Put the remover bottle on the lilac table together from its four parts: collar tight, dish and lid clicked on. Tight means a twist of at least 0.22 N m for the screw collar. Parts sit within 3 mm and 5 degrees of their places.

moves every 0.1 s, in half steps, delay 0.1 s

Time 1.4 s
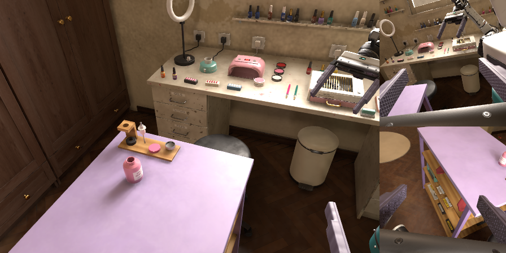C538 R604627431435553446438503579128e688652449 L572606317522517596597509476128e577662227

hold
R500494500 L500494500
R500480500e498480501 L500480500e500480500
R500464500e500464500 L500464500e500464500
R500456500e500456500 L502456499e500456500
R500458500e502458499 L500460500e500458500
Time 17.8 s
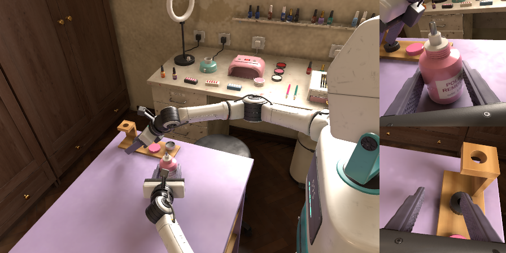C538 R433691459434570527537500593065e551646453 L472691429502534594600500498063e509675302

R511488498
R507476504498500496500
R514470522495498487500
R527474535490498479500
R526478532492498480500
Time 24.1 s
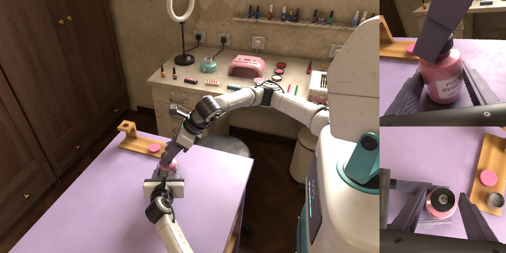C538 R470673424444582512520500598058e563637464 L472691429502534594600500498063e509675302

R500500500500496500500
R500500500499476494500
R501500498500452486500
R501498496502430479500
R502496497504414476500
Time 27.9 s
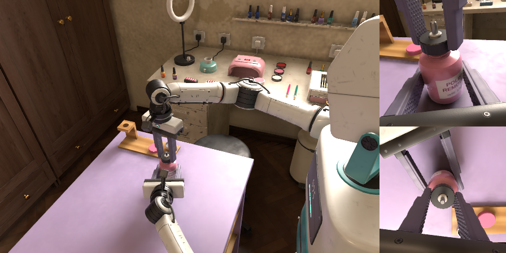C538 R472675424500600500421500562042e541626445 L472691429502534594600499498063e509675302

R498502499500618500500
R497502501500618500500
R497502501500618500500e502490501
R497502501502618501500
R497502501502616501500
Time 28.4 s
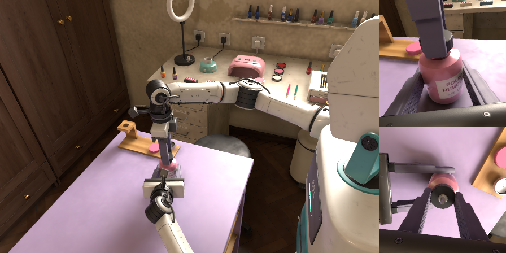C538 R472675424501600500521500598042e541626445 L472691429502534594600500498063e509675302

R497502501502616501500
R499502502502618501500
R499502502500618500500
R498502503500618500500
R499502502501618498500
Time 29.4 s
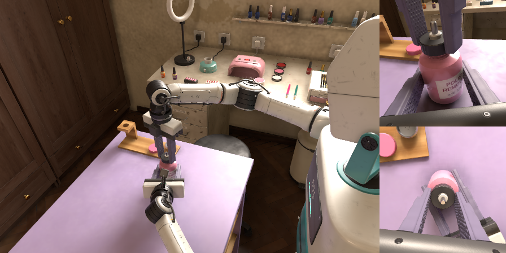C538 R471675424500600500576500435042e541627445 L472691429502534594600500498063e509675302

hold
hold
R500500500500500500512
hold
hold
hold
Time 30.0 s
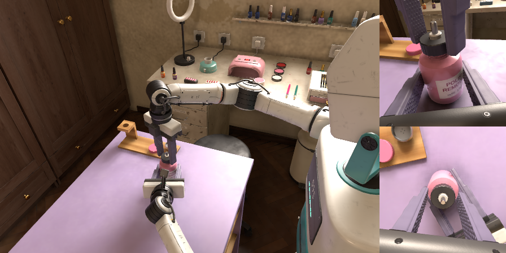C538 R471675424500600500573500432054e541627445 L472691429502534594600500498063e509675302

R500500500498474499500
R500500500498426499500
R500500500500394500500
R500500500500384500500
R500500500500382500500
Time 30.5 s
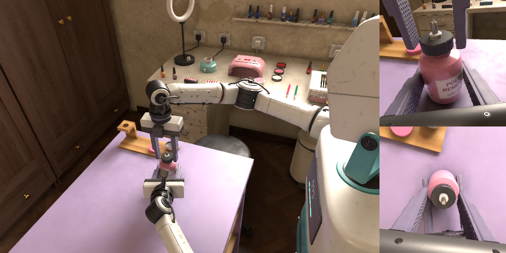C538 R471675424500600500599500484054e541626445 L472691429502534594600500498063e509675302

R500500500499382502500
R500500500499382502500
R501500503500382500500
R499500502500382500500
R500500500500382500500
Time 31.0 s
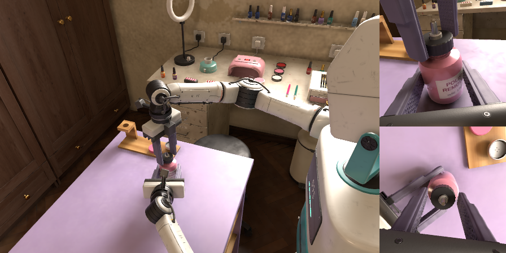C538 R471675424500600500557500582054e541625446 L472691429502534594600500498063e509675302

R500502500500382500500
R500502500500382500500
R500500500500382500500
R500500500500382500500
R499500502498382499500
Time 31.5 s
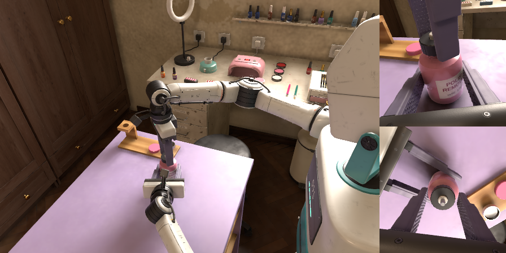C538 R471675424500600501451499587054e541625446 L472691429502534594600500498063e509675302

R499500502498382499500
R500500500500382500500
R501500498500382500500
R500500500500382500500
R500500500500382500500
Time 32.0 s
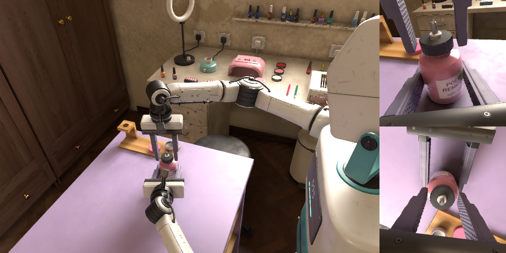C538 R471675424500600500400500494054e541624446 L472691429502534594600500498063e509675302

R500500500498382499500
R500500500498382499500
R500500500500382500500
R500500500500384500500
R500500500500410500484
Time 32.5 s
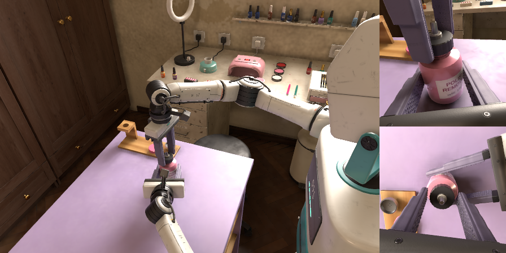C538 R471675424500600500462500408054e542624446 L472691429502534594600500498063e509675302

R500500500500458500500
R502500501500490500500
hold
R500500500
hold
R500500500500526500500
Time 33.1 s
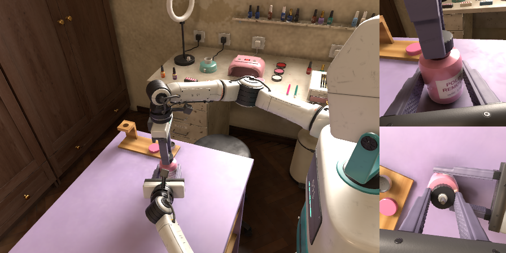C538 R472675424500600500491500400041e542624446 L472691429502534594600500498063e509675302

R500500500500572500500
R500500500500606500500
R500500500500616500500
R500500500500618500500
R498500499500618500500
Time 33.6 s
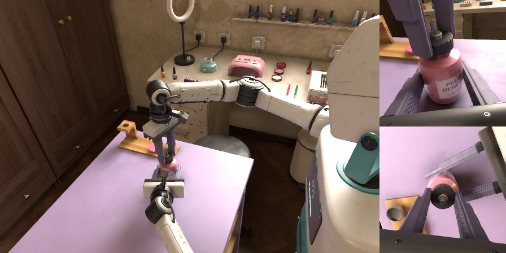C538 R472675424500600500429500429041e542624446 L472691429502534594600500498063e509675302

R498500499500618500500
R498502499500618500500
R498502499500618500500
R498502499500618500500
R498502499500618500500
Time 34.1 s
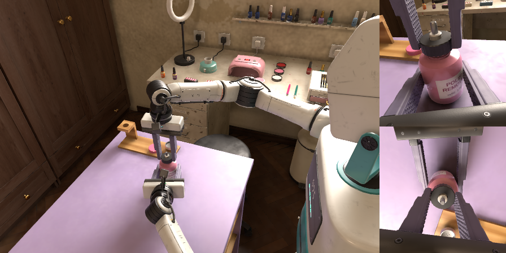C538 R472675424500600500406500533041e542624446 L472691429502534594600499498063e509675302

R498502499500618500500
R498502499500618500500
R498502499500618500500
R498502499500620500500
R497502501500620500500
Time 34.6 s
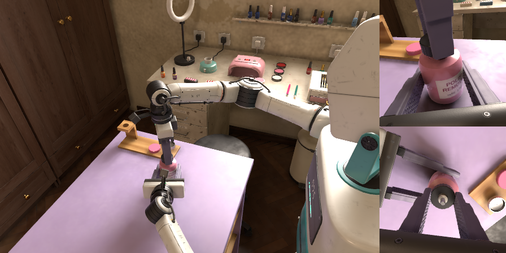C538 R472676424500600500488500599041e541625446 L472691429502534594600500498063e509675302

R497502501500618500500
R497502501500618500500
R497502501502618501500
R497502501502618501500
R499502502500618500500
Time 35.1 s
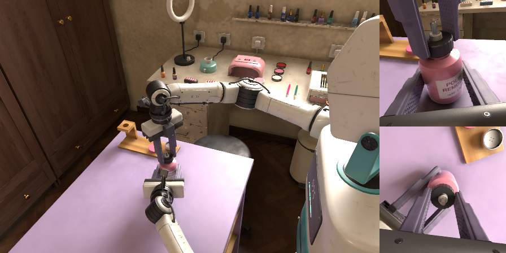C538 R472676424500600500584500554041e541626446 L472691429502534594600500498063e509675302

R499502502500620500500
R499502502500618500500
R499502502501616498500
R499500502501590498500
R499500502500544500500
